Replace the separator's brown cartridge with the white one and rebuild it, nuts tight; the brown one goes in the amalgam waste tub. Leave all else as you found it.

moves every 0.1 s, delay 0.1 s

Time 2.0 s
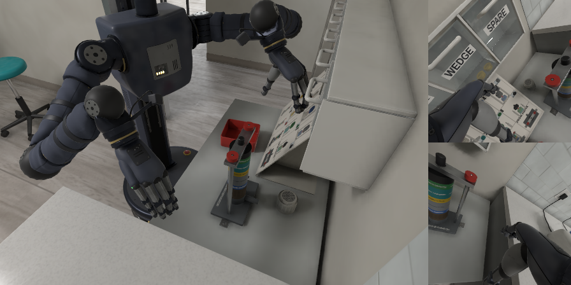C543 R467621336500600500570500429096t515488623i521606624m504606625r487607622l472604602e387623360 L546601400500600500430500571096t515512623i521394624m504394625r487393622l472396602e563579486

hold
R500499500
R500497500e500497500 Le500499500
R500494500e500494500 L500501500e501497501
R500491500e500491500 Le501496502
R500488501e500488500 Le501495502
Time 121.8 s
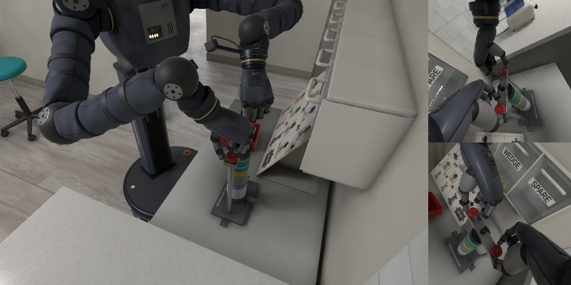C543 R509604349499600499598501517017t512526624i516570626m506545563r490542556l478542551e416590358 L520604377500600500489500599010t518470623i517434625m506456563r490459556l478459551e558564473

R502500501500446500500t502499501i499500500m500498507l500498503 L504486501500487500500t498518501i498477500m500499507r500501505
R501501501500460500500m500500506l501498506 L502477506t499513500i499486500m500500506l500501503e501483500
R500502501500483500500t502501500m500500505r500500505 L502469513t499506500i500497500m500500506r500500502l501502503
R498502500t501506500i500494500m500501504l501499505 L504471523r500500502l501501503
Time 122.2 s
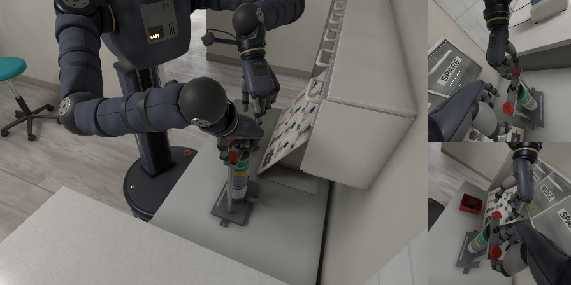C543 R511604350500600500567500574019t514523625i515571626m506543571r490541562l478539556e429584358 L522597379500600500471500596040t516489624i515412625m506456571r490460561l478460555e557560471

Rt501506500 L507480532r500500502
Ri500494500 L509488532i500501500r500500502
Rt500501499i500497499 L508492525r500500502l500500501
R501500500t501510497i501490497m500500499r500500499l500501499 L505496515r500500502l500500501
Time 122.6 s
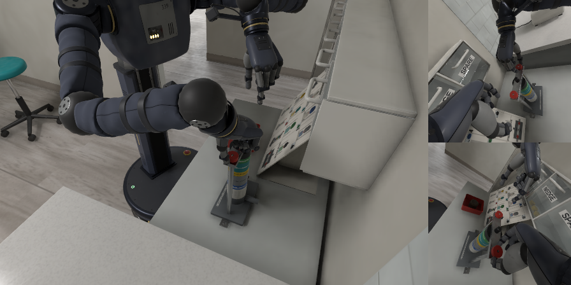C543 R510605350500600499567501575014t515526625i515566626m506544574r490541566l479539560e429584358 L525589392500600499471501596040t515491624i515415625m506457574r490460564l479461558e562556481

Rt502520494i503483494m500500497r500500497l500500497 L502498506
R500500500500515500500t503525492i504478493l501500497
R500500500500537500500t502524492m500500497r500500497l501500497
R500500500499550499500m500500497r500500497l501501497 L499500500
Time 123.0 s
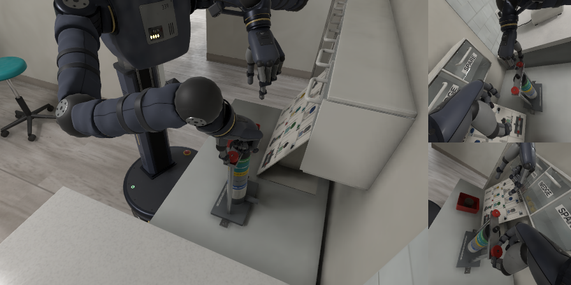C543 R510605349499600499579501562012t514528624i517564625m506544571r490541563l479539557e427585358 L526588395500600500471500596040t515491624i515415625m506457574r490460566l479461559e564555484

R499500500499553499500t505523493m500500497
R500500500500554499500t509523493i501481493m500500497r500500497l500500498
R500500500500554500500t512522493m500500497r499500497l500500498
R500499500500540499500t515521493m500500497l500500498
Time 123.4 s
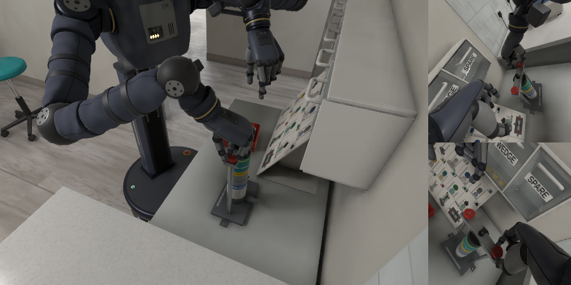C543 R510605350499600499599500486009t507530623i518563625m506544568r491541560l479540554e415590358 L526588395500600500471500596040t515491624i515415625m506457574r490460566l479461559e563555484

R499499500500518499500t516521493m500500497r500501497l500501498
hold
Rt517522493m500501498l500501499
R500499500
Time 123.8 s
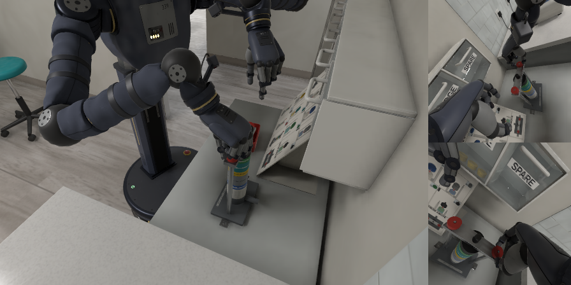C543 R510605350500600500592499462009t507530623i518563625m506544564r490541557l479541552e415592358 L526588395500600500471500596040t515491624i515415625m506457574r490460566l479461559e563555484

Rt518522493m500501498r499501499l500501499
hold
R499499500 L500500499
hold
L500500500
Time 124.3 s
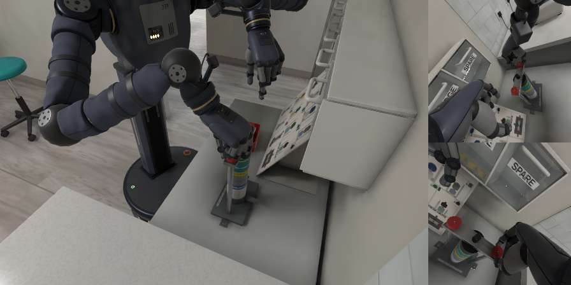C543 R510605350500600500592500462010t509529624i518563625m506545562r490542556l478542551e415592358 L526588394500600500471500596040t515491624i515415625m506457574r490460566l479461559e563555484

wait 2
Rt512516495i500486495r500501500
Rt504505499i500496499r500501500
Rt500499500i500501500r500499500
Rt500498500i500502500r500499500
Rt500497500i500503500
Rt501495500i500504500m500500501
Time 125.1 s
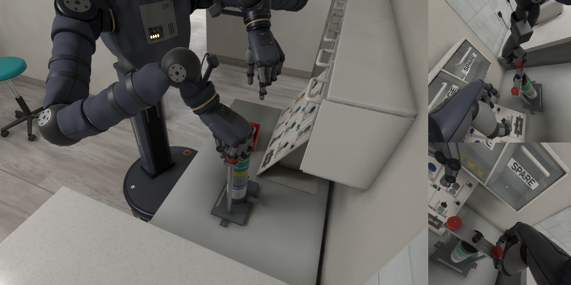C543 R510605350500600500592500461014t509527624i517566626m506545562r490542556l478542551e415591358 L526588394500600500471500596040t515491624i515415625m506457574r490460566l479461559e563555484

Rt503487501i499514500m500499505r500498503l500499501
Rt504483501i498518500m500499506r500499506l501498505
Rt504487501i498513500m500500506r500499505l500498504
Rt503493500m500500506r500500503
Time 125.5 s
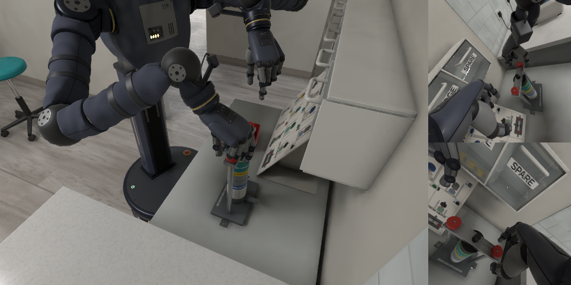C543 R510605349500600500592500461035t512513625i516582626m506544567r490540560l478540554e415591358 L526588394500600500471500596040t515491624i515415625m506457574r490460566l479461559e563555484

Rm500500505r500500502l500500502
Rm500499504r500500502
Rr500500502
Rr500500502l501500502
R500499501m500500501r500500502
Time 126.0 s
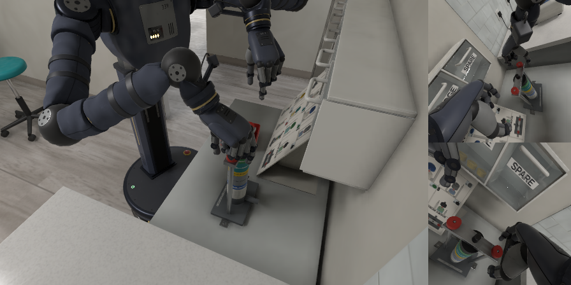C543 R510605350500600500592500461040t515509624i515584626m506543573r490540563l478539557e415591358 L526588394500600500471500596040t515491624i515415625m506457574r490460566l479461559e563555484

R500496501500497500500r500500502
R500492500500493500500l500500502
R500489499500490500500r500500501
R499486499500487500500
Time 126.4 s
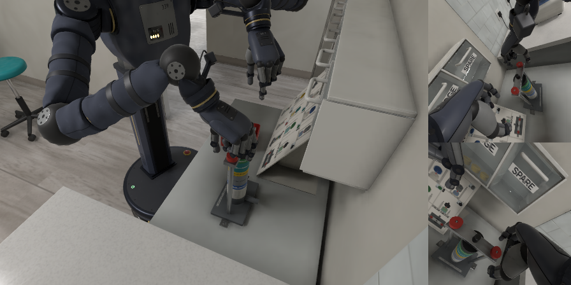C543 R510602350500600499595500468040t515509624i515584626m506543574r490540566l479539559e415591358 L526588394500600500471500596040t515491624i515415625m506457574r490460566l479461559e563555484

R498483498500484500500
R497482496500483500500
R495483492500483500500
R493486489500482500500
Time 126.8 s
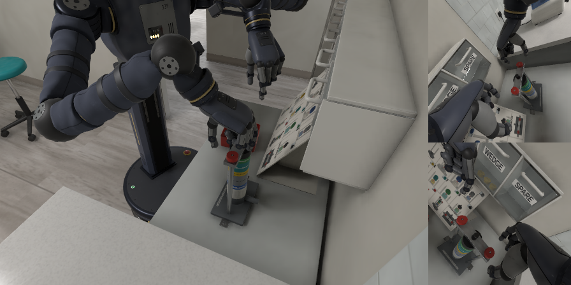C543 R509595348500600499600500492040t515509624i515584626m506543574r490540566l479539560e416586356 L526588394500600500471500596040t515491624i515415625m506457574r490460566l479461559e563555484

R492489487500482500500
R490492485500483500500
R490494484500483500500
R490495485500483501500
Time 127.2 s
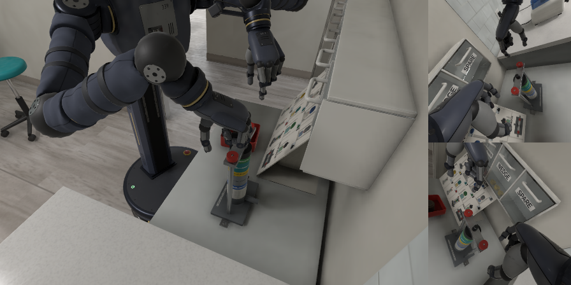C543 R505590342500600499598500519040t515509624i515584626m506543574r490540566l479539560e417582355 L526588394500600500471500596040t515491624i515415625m506457574r490460566l479461559e563555484

R491495486500484501500
R493495488500486500500
R495496491500489500500
R496498494500493500500
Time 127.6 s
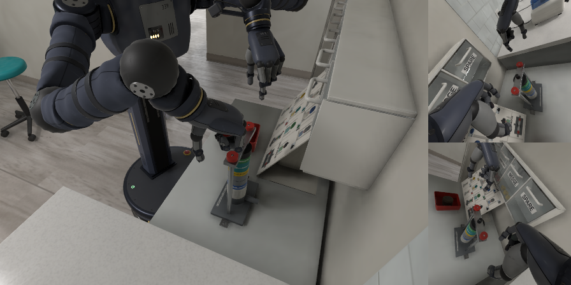C543 R502588336500600499591500541040t515509624i515584626m506543574r490540566l479539560e419578354 L526588394500600500471500596040t515491624i515415625m506457574r490460566l479461559e563555484

R497499497500497500500
hold
hold
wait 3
R500501499
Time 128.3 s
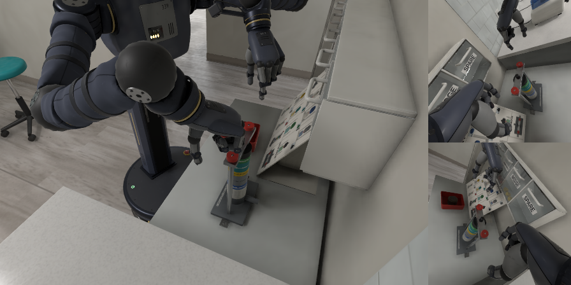C543 R501588335500600499589500545040t515509624i515584626m506543574r490540566l479539560e420577354 L526588394500600500471500596040t515491624i515415625m506457574r490460566l479461559e563555484

hold
hold
hold
hold
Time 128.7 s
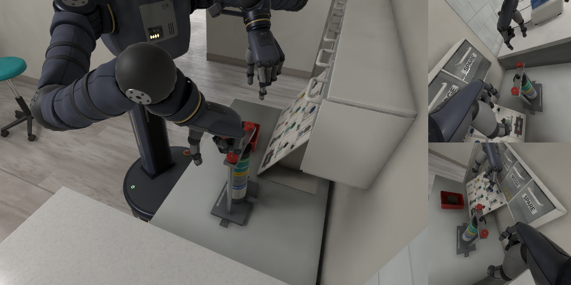C543 R501588334500600499589500545040t515509624i515584626m506543574r490540566l479539560e420577354 L526588394500600500471500596040t515491624i515415625m506457574r490460566l479461559e563555484

hold
hold
hold
hold
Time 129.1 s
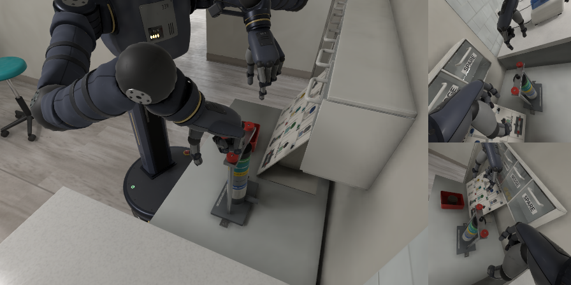C543 R501588334500600499589500545040t515509624i515584626m506543574r490540566l479539560e420577354 L526588394500600500471500596040t515491624i515415625m506457574r490460566l479461559e563555484

hold
hold
hold
hold
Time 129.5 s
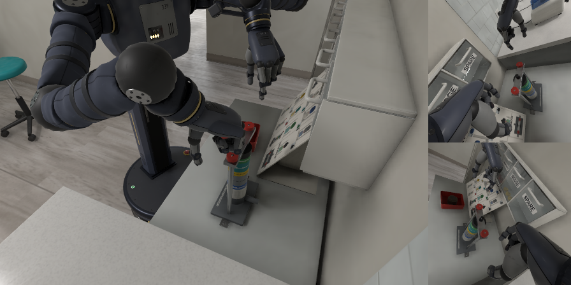C543 R501588334500600499589500545040t515509624i515584626m506543574r490540566l479539560e420577354 L526588394500600500471500596040t515491624i515415625m506457574r490460566l479461559e563555484

done
